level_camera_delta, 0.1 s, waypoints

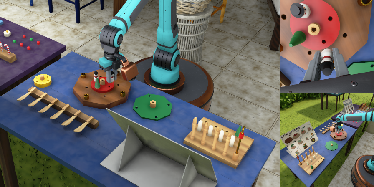R -81 1134 1536, 1 100 0, 76 -1 65, 23. Camera 1230, 3 62 78, 100 -5 0

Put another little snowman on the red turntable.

R488517505500500501477
